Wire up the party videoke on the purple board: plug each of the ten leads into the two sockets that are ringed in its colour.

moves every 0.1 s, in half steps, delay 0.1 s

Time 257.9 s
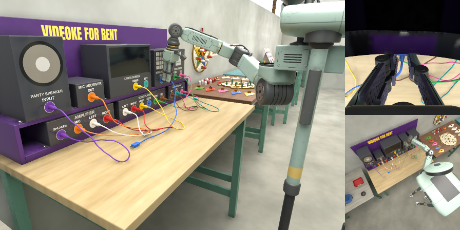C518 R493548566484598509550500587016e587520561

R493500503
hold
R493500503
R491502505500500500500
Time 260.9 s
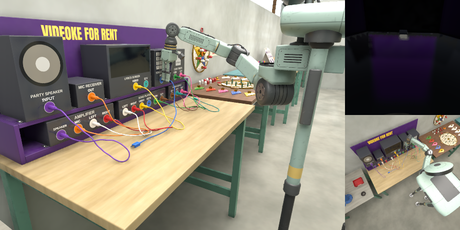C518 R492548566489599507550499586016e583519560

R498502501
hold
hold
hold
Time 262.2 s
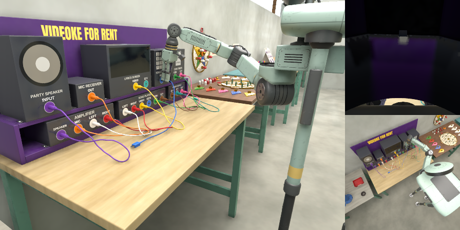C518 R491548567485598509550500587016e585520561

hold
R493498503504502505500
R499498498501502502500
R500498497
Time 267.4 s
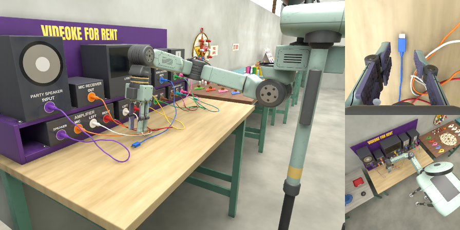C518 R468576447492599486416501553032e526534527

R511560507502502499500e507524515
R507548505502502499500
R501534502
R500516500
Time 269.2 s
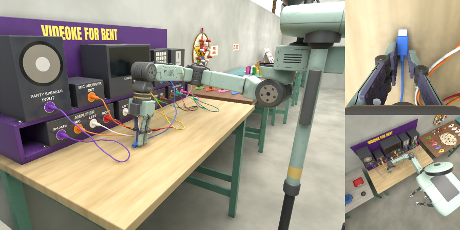C518 R470586448492599487416501554016e527538529

R518412516500504500500e516452510
R526404523500508500500e523446515
R533402528500516500500e528446519
R538406531500524500500e531450519
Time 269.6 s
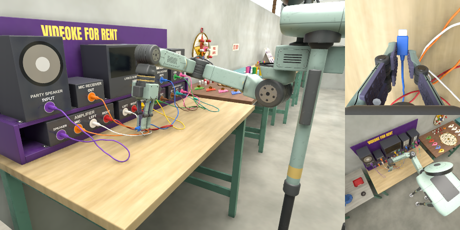C518 R473569451491599487418500557016e530530531

R539408535500530500500e538448521
R541414541500532497500e540448521
R542418548500536497500e547450523
R543422556500540500500e554450525
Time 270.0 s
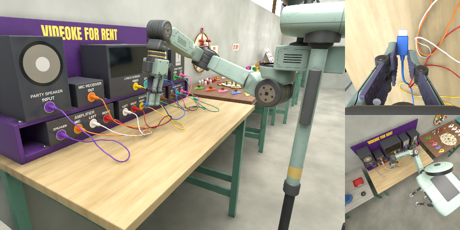C518 R483547460488599489434500575016e540516537

R540432565500544500500
R537444573500546497500
R533458584500548497500
R526472592502550499500e572480534
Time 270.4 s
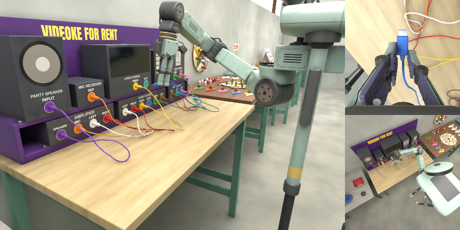C518 R491533475485599493461501592016e554509544

R517492597500550500500e572490534
R510508601500550500500e565500532
R500526601502548499500e556510531
R493536596502546499500e544514526
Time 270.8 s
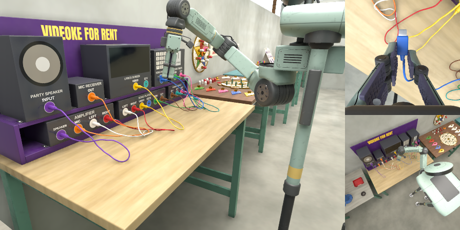C518 R495532493484599498493501600016e565508550

R486548591500544500500e539518522
R482556589500542500500
R480562583501538502500
R479566576501534502500
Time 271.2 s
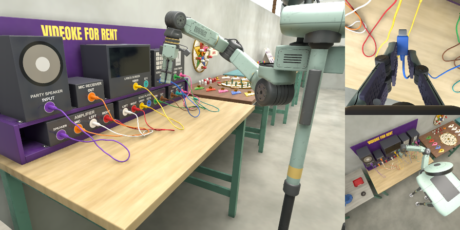C518 R492543515485599504529501596016e575514556

R476572571501530502500
R475578567502526499500e506530513
R472584561502518499500e502532512
R473584553501512502500e499540511
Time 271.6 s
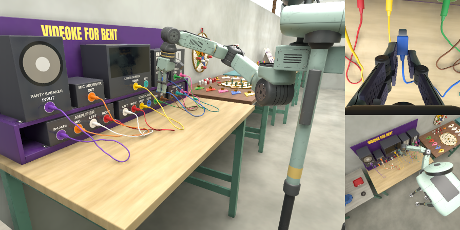C518 R487559530487599507549500587016e576521559

R476576537e498540510
R482558522e495530507
R489532509
hold
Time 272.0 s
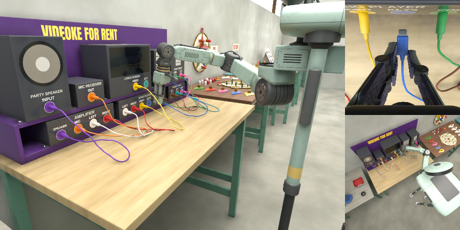C518 R482574537487599508552500585016e575528561

hold
hold
R498500501
R491500505
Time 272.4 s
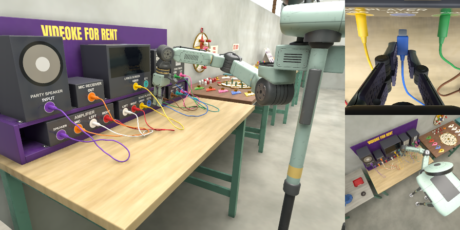C518 R482574537486599508552500586016e575528561

R485500510
R482500510
R486500509
R489500506
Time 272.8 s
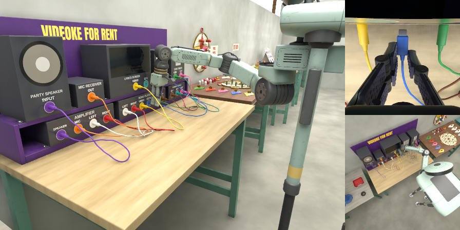C518 R479574539486599508552500586016e573528560

R491500505
R493500503
R495500504
hold
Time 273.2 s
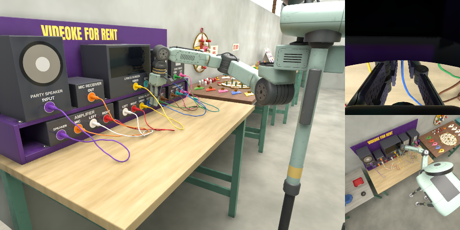C518 R477574540487599508552500586016e571529560

R497498503
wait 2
R491500508
R485500510503500503500
R482500512504500505500
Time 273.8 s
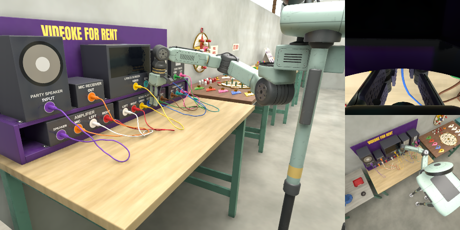C518 R477574540487599508551500586016e570529559

R480500514503500507500
hold
R486500511
hold
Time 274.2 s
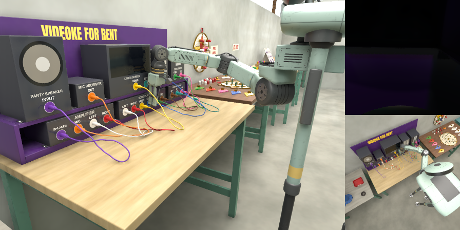C518 R476574541487599508551500586016e570529559

hold
R494500505503502503500
R502500499501502502500e504490499
R503500497
R502498499500500500500
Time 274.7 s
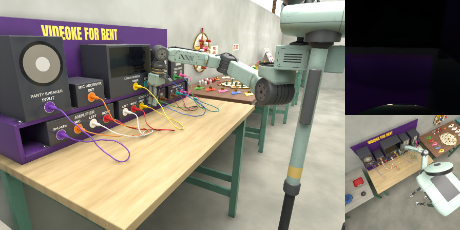C518 R476574541486599508551500586016e570528559

hold
hold
R502498499500500500522
hold
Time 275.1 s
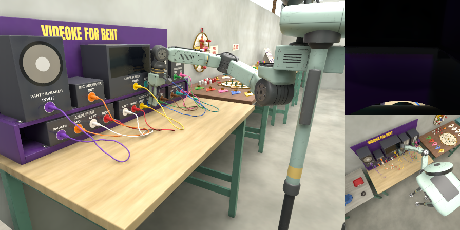C518 R476574541486599508551500586016e571528559

hold
hold
hold
hold
